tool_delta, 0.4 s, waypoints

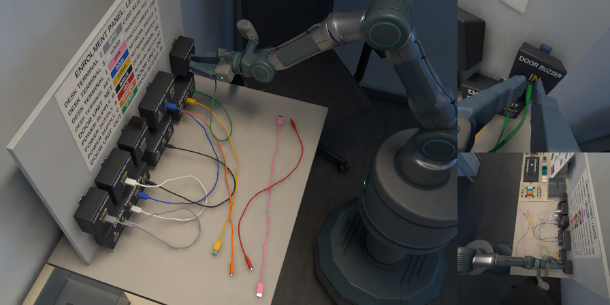R -117 1067 1096, -87 29 40, 36 -18 91, 16. Base. Camera 1254, -1 82 57, 100 1 0

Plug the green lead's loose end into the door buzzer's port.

R514500477499499500500 B500499500
